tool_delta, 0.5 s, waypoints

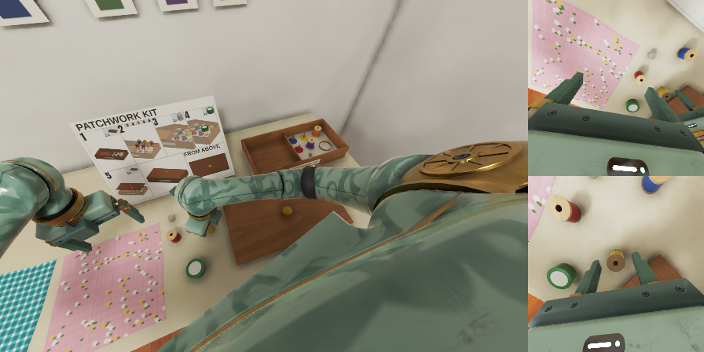R -180 545 201, -16 99 5, 26 0 97, 56. L -369 433 140, 0 100 0, 81 0 59, 110. Base. Head -36 54. Camera 591, 0 81 58, 100 0 0

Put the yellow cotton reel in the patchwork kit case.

R498500509500501500501 L500500500 B500500500
